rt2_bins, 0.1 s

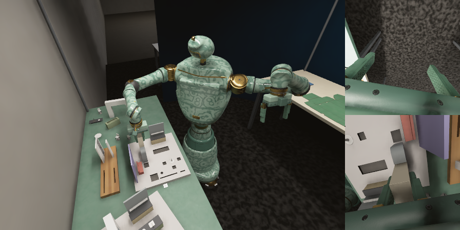R 566 -204 171, 0 0 -100, 71 -71 0, 29. L 314 453 367, 20 16 -97, -60 80 0, 110. Base. Camera 1096 323 908, -69 -38 -62, -45 89 -5

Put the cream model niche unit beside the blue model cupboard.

0 127 128 118 128 128 128 254 128 128 128 128 128 128 0 128 128 128
